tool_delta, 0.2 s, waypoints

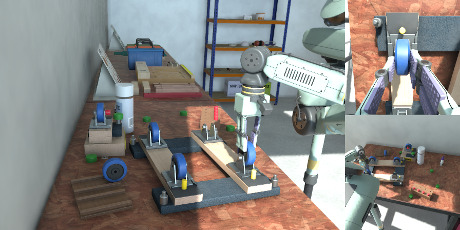R 232 372 895, 0 100 0, -95 0 -31, 25. Base. Camera 513, 1 31 95, 100 -3 0

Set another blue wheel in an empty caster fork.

R500500514500500500490 B500500500
